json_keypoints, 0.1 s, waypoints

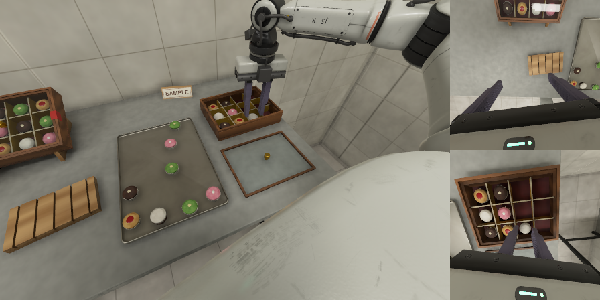R 484 -385 49, 0 0 -100, -42 -91 0, 37. L 484 289 202, 0 0 -100, 0 -100 0, 128. Head -33 49. Camera 135 -43 410, 55 -36 -76, -55 -84 0
{"right": {"points": [483.9, -385.0, 168.8, 495.6, -358.9, 48.8, 471.9, -410.7, 48.7]}, "left": {"points": [483.9, 289.6, 321.8, 483.9, 215.5, 201.9, 483.9, 363.5, 201.8]}, "head": [-0.583, 0.858]}

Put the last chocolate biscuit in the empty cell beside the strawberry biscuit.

{"right": {"points": [483.1, -369.6, 182.8, 494.6, -341.3, 62.8, 469.7, -397.0, 62.8]}, "left": {"points": [483.4, 290.3, 321.8, 483.5, 216.2, 201.9, 483.3, 364.2, 201.8]}}
